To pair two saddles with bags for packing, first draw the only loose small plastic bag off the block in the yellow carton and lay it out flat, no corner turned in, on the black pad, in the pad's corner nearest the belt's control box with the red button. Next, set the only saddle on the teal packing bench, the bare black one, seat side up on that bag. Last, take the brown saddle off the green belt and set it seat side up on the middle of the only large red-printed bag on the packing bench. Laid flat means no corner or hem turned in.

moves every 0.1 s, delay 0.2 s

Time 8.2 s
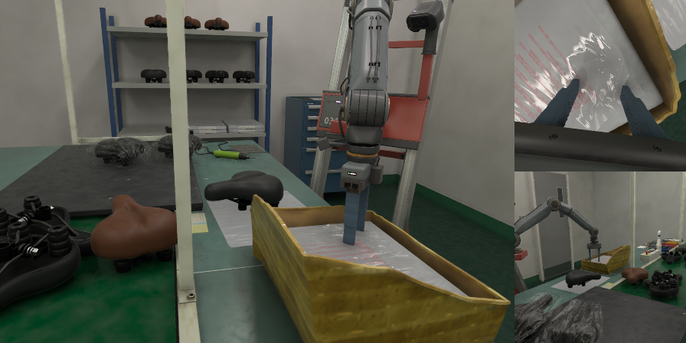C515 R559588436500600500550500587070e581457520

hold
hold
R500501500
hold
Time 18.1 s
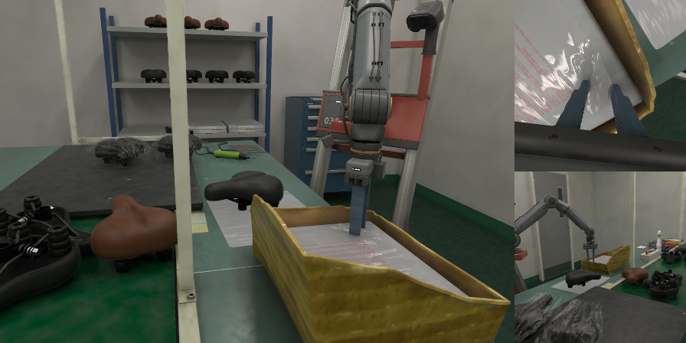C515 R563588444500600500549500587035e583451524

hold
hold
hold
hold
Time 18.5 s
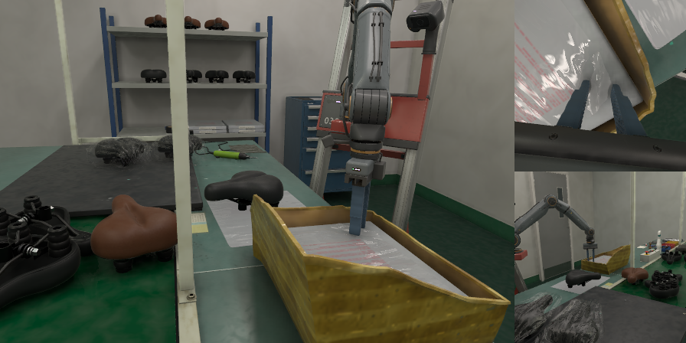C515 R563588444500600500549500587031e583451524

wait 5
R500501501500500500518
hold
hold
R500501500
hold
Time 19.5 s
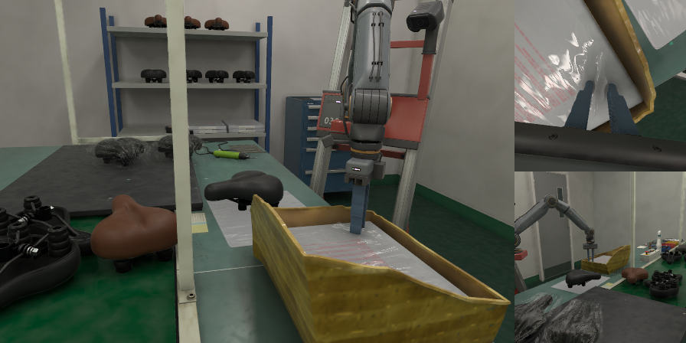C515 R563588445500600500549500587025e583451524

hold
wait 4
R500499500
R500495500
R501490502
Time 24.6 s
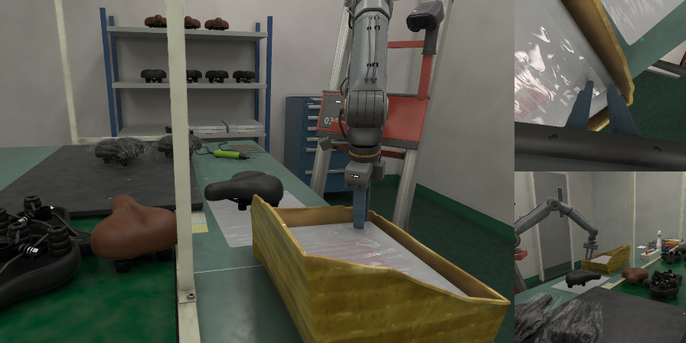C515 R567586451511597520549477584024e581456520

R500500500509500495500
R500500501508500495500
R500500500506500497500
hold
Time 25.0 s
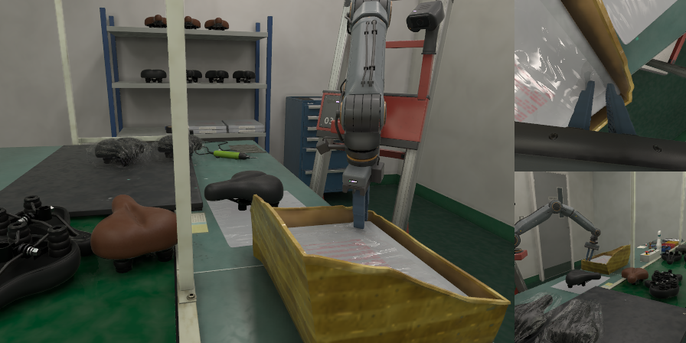C515 R567586451517594530547466582020e578463516

hold
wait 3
R500501501500500500493
hold
R500501501500500500493
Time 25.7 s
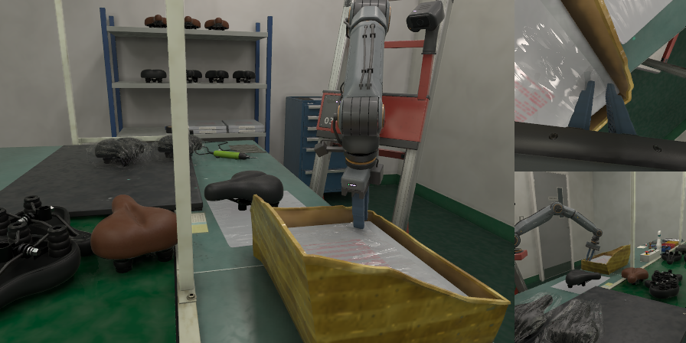C515 R567586451518593532546464581020e578465515

hold
hold
hold
hold
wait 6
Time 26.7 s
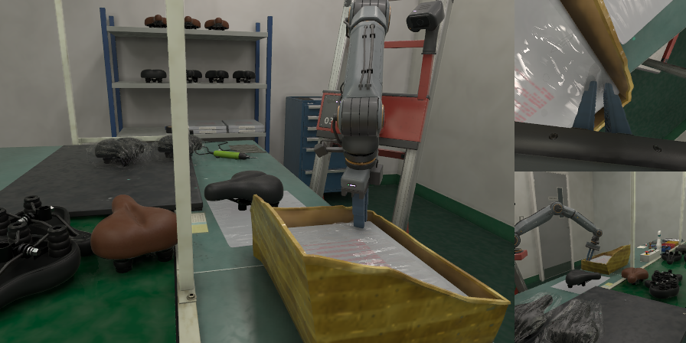C515 R567586451518593532546464581013e578465515

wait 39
R500501500498500501500
R501501500495500503500
R501502500491500505500
R500502500488500507500
R500502501487500507500
R501501501489499506500
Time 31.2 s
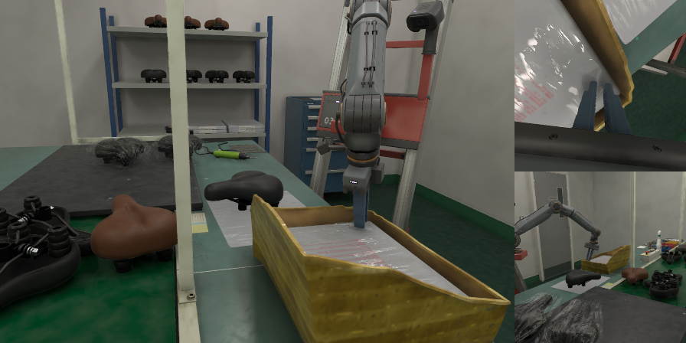C515 R567587451513596523548473584012e580457520

R500500500493499504500
R500500499497500502500
hold
hold
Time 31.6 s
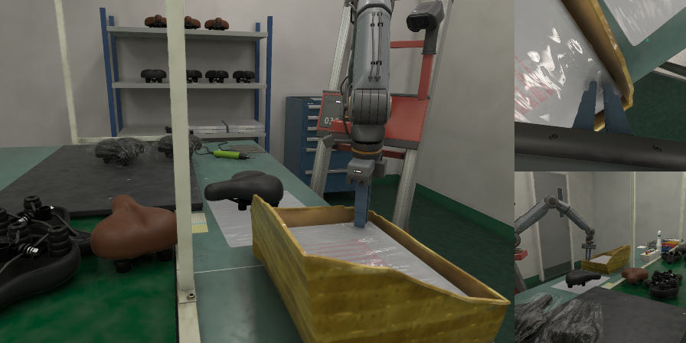C515 R567587452506599510549488586013e583451524

R500500501
R500500501500500500517
hold
hold
hold
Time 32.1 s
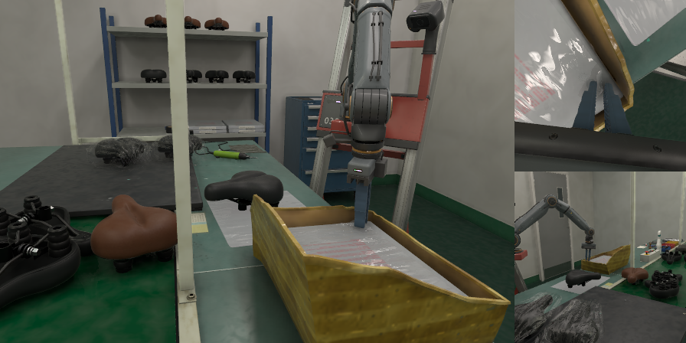C515 R567587452505599510549489586013e583451525

hold
hold
hold
hold
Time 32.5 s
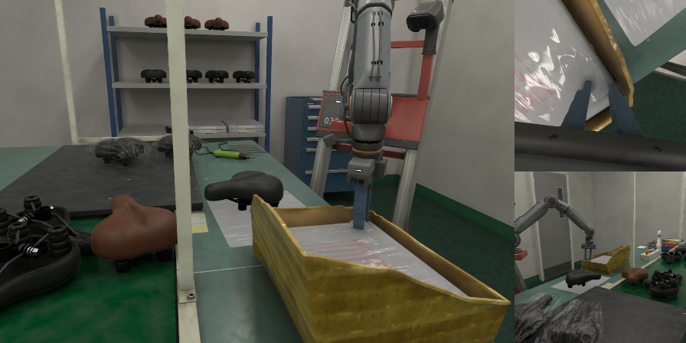C515 R567587452505599510549489586030e583451525

R500500500500500500490
R500500500500500500490
R500500500500500500490
hold
R500500500500500500480
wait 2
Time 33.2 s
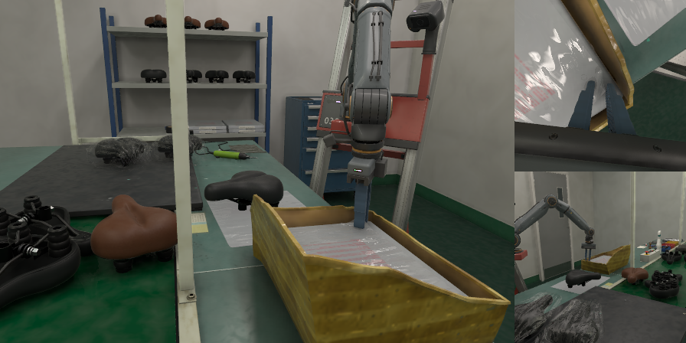C515 R567587452505599510549489586002e583451524

hold
hold
R500499500
hold
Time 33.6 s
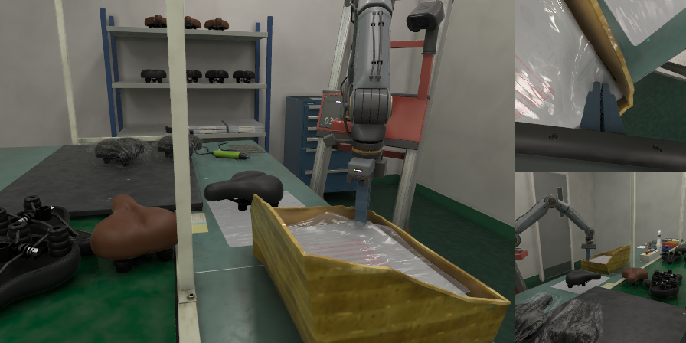C515 R567587452505599510549489586002e583451524

R500498501
R500498501
R501498501
hold
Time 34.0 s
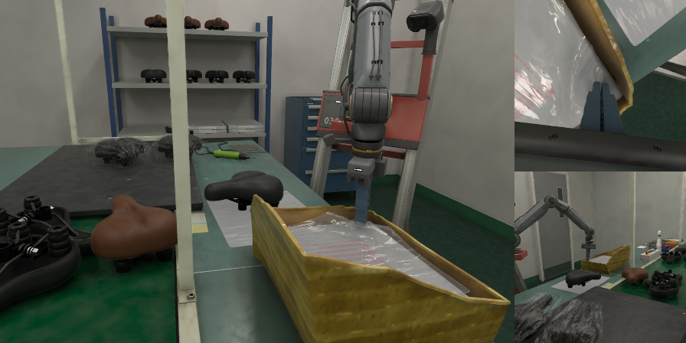C515 R567586452505599510549489586002e583450525

R500498500
R500498500
hold
hold
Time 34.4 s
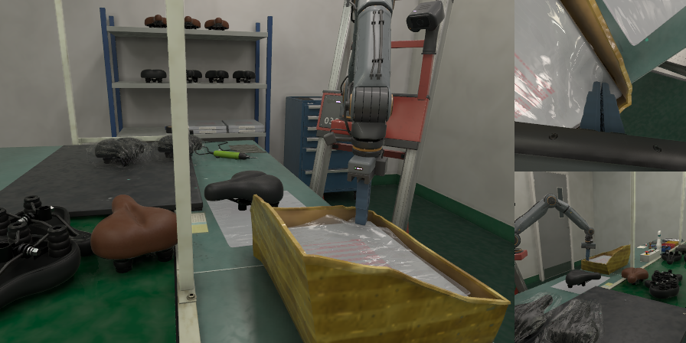C515 R567586452505599510549489586002e583450525

hold
hold
hold
hold
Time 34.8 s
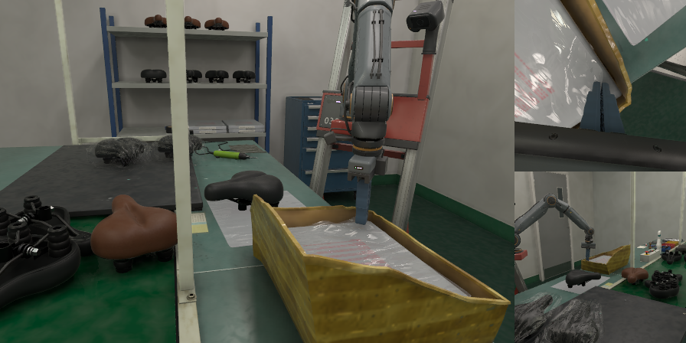C515 R567586452505599510549489586002e583450525

hold
R500499500
R499494498499500501500
R497486495499499502500
R495473489498498503500
R493462484497497504500
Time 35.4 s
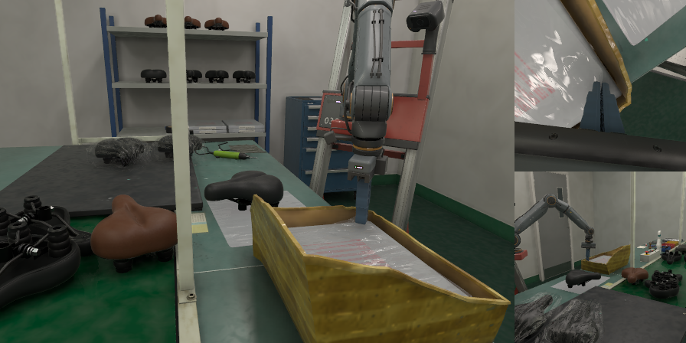C515 R567584451505599509549490586002e584449526

R492453480497496505500
R490449477496496506500
R489447475496496507500
R489447475496495508500
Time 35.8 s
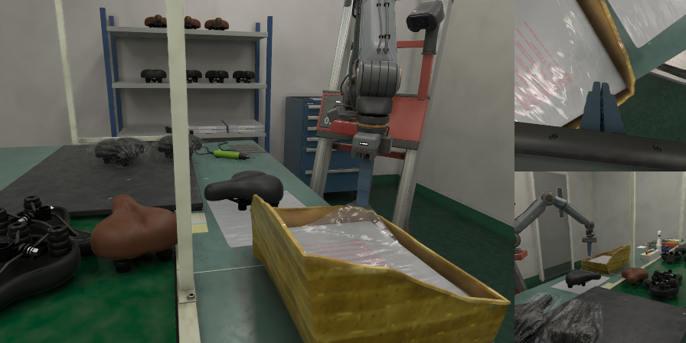C515 R564568445498600505545496589002e586444530

R489449473496495508500
R489448473495495507500
R489448473494495506500
R490447475493496506500
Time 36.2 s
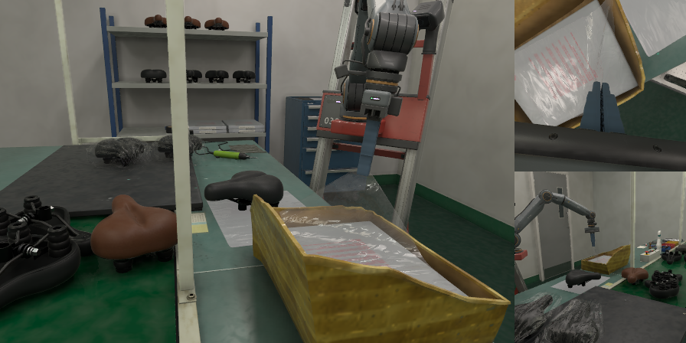C515 R560546434488599499539506592002e588441533

R490447477493497506500
R490445480492497505500
R491444485492497504500
R492442492492498504500
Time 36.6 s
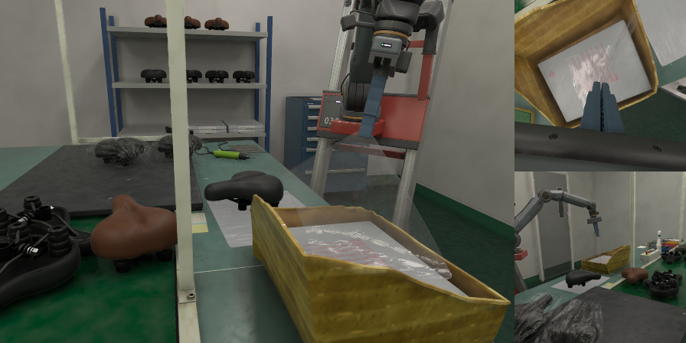C515 R556524424480597489533518593002e589439535

R493442498492499504500
R493442503493499503500
R492442507493498503500
R489444510493498503500
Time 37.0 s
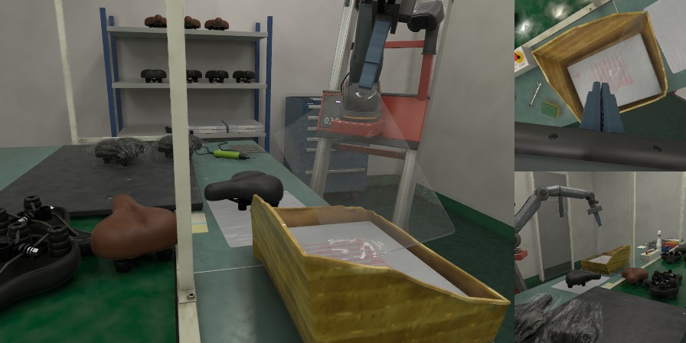C515 R552500421475594477529530591002e590434542

R482449515493499502500
R472456517494500502500
R461467520495500502500
R454479522497500502500
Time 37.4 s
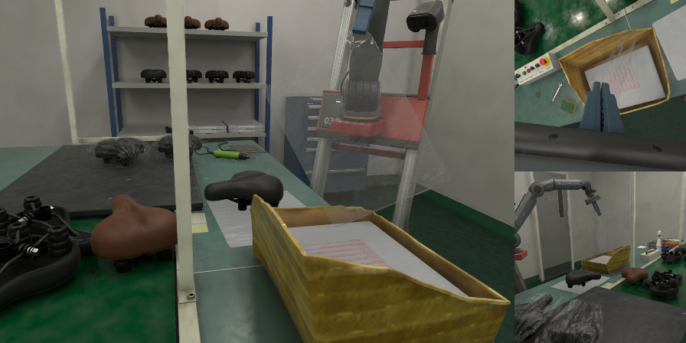C515 R546477426473591467526540588002e590427552

R449491524
R447497524499500501500
R446500524
R447500524499501501500
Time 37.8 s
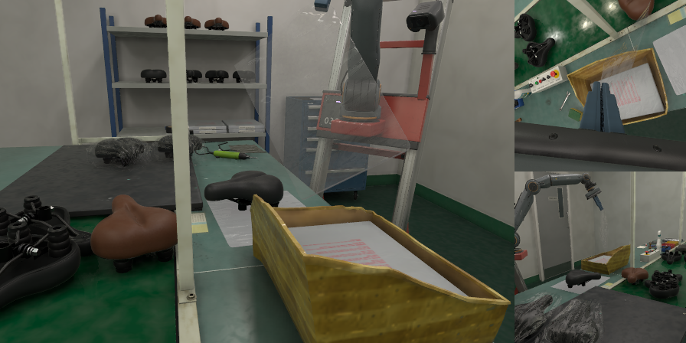C515 R527470435471589464525543586002e584425558

R447502523499501501500
R447501523498500501500
R446501523498500501500
R446501524
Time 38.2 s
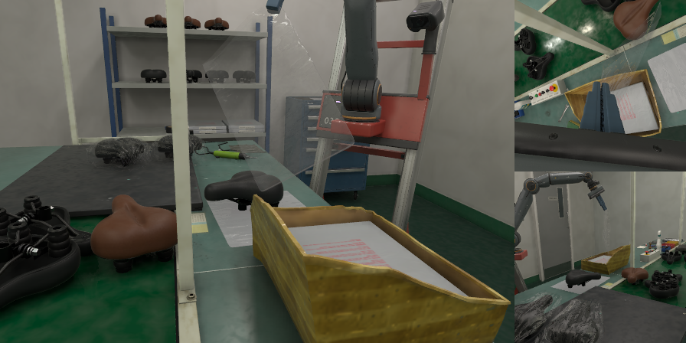C515 R505470445470588462526545585002e578425562

R447501523499501501500
R447501523498501501500
R447501524
R447501524498500501500
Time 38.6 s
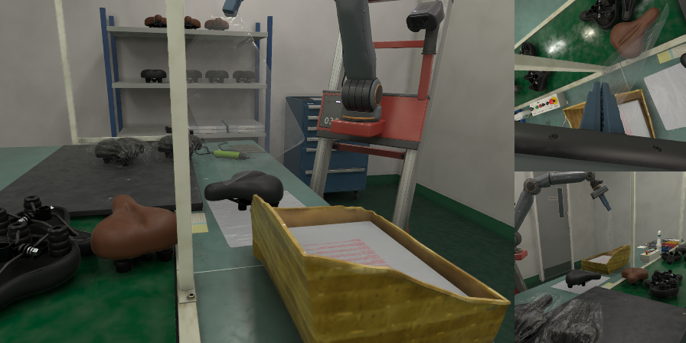C515 R483470455470587460526547584002e569427563

R447503523
R447503523498500501500
R447505523498501502500
R447508524498501502500
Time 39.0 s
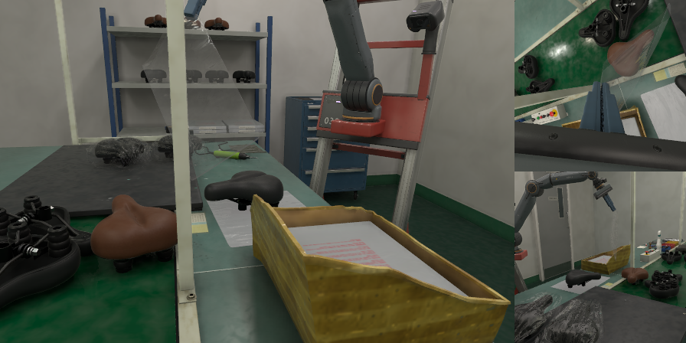C515 R461471465469586458525549583002e557432563

R448512523498500501500
R448515522498500501500
R450517522497500502500
R451519522496500502500
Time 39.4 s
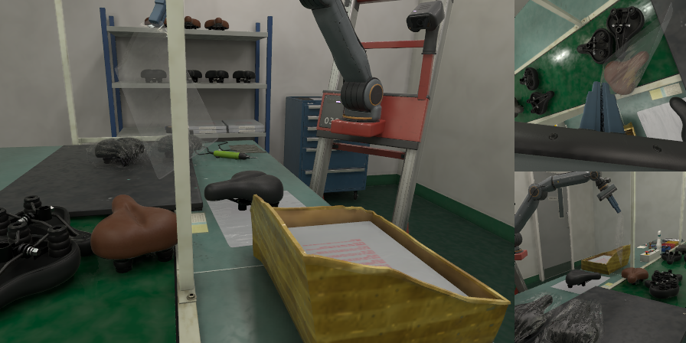C515 R439475474468584456525552582002e544440564

R450520522495500502500
R450520521495500502500
R451519521493500503500
R451519521492499504500
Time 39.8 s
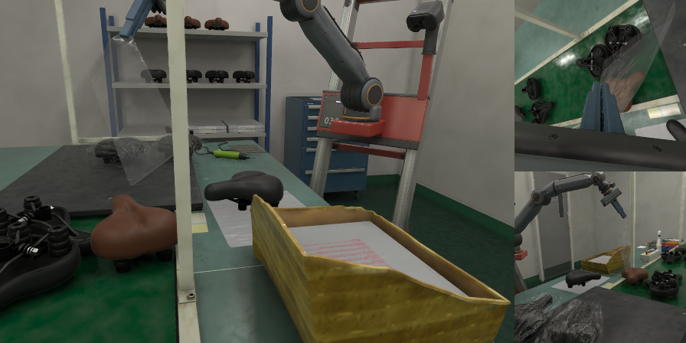C515 R418483483466581451523557579002e531451566

R454519520491500505500
R460517517492500506500
R471511513494501505500
R481506509496501503500
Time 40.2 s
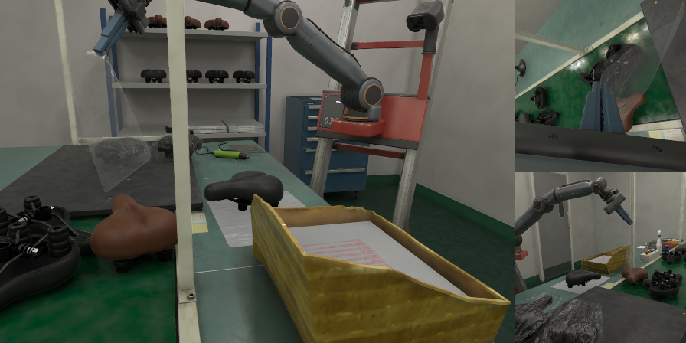C515 R398491492463573443520566572002e520461571

R492503503
R498500501499500501500
R500500500
hold
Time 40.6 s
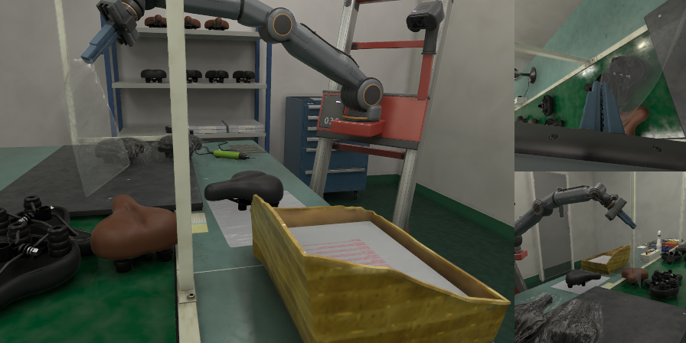C515 R391493495460569440517571569002e518463573

R500500500
hold
hold
hold
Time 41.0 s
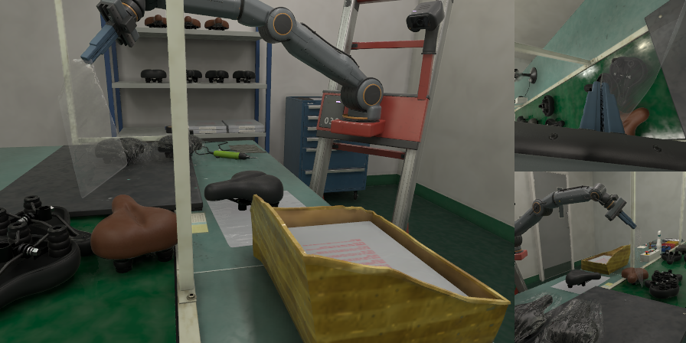C515 R391493495459568439517571568002e518463573

hold
hold
hold
hold
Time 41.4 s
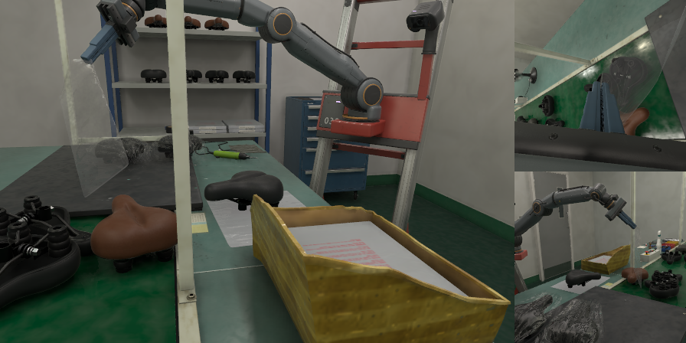C515 R392493495459568439517571569002e518463573

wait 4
R500501500
R502505503501500499500
R504510508503500498500
R508518518505500497500
R511524527507500496500
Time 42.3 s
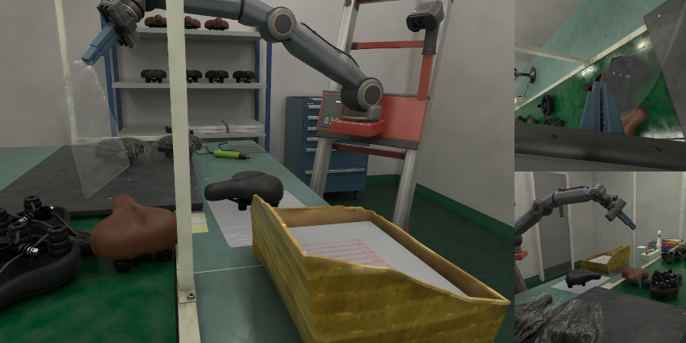C515 R392495496460570441518569570002e519462573

R515523536507500495500
R518520540508501495500
R519519542508501496500
R518521541507501497500
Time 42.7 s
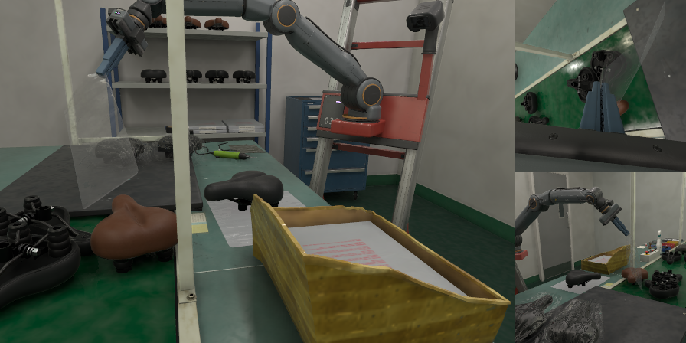C515 R398505510464577448522562576002e524453578

R517525539506501497500
R517527538506501497500
R516530536506501497500
R515531535506500498500
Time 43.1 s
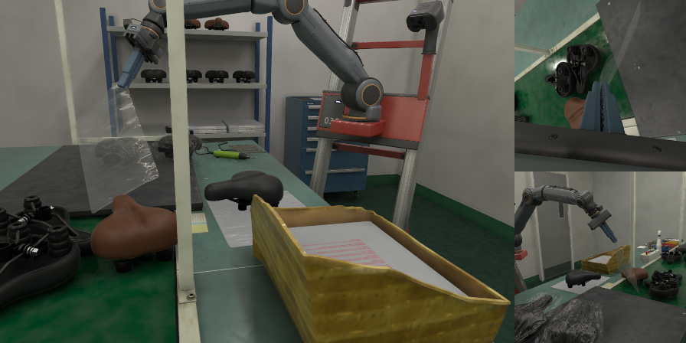C515 R405515526466583455525554580002e530445584

R515531535505500498500
R515532535505501498500
R515532534505501498500
R514532533505501498500
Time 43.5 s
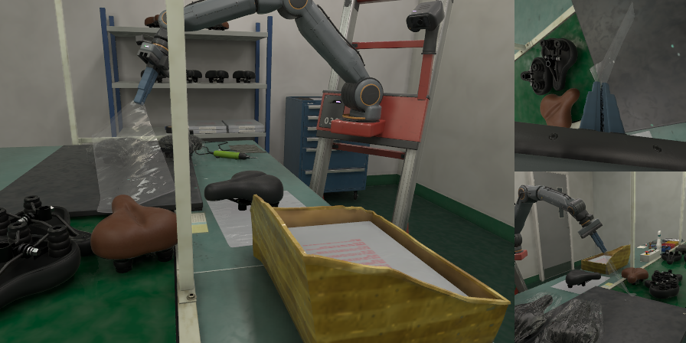C515 R411528541468587461527547584002e534440589

R514532533505501497500
R515533533505501497500
R514535532505501497500
R514535531504502497500
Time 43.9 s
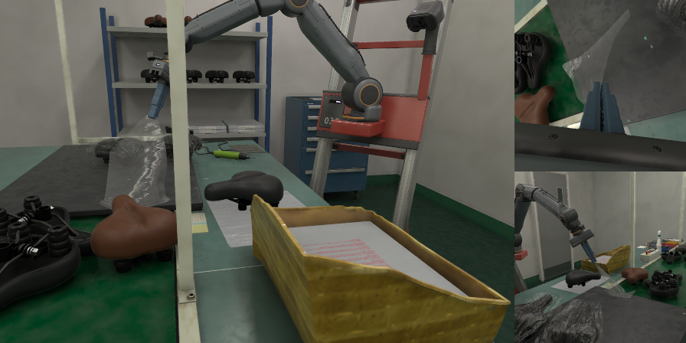C515 R417542555471590467530541586002e534439593

R513536531504503496500
R514536530503503495500
R513536530503504495500
R513537529503504495500
